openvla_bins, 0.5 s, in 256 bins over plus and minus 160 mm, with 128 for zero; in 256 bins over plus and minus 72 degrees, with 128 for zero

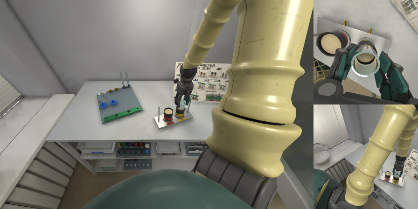R 160 -14 797, -1 70 71, 93 -25 26, 50. Head -39 45. Camera 705, 0 -70 -71

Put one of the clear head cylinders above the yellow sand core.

128 135 134 128 128 128 92 128 128
